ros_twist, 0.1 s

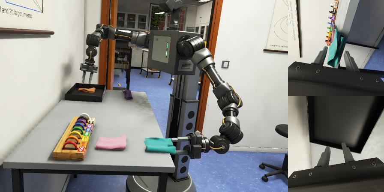R 565 -239 131, 14 0 -99, -99 -2 -14, 35. L 375 585 4, 92 -39 -9, -8 4 -100, 50. Base. Camera 966 1345 464, -47 -85 -25, -88 46 9

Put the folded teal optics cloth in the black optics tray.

right_twist: {linear: {x: 0.000, y: 0.000, z: 0.000}, angular: {x: 0.00, y: 0.00, z: 0.00}}
right_gripper: {position: 0.035}
left_twist: {linear: {x: 0.022, y: -0.010, z: 0.001}, angular: {x: 0.00, y: 0.00, z: 0.00}}
left_gripper: {position: 0.050}
cmd_vel: {linear: {x: 0.000, y: 0.000}, angular: {z: 0.00}}
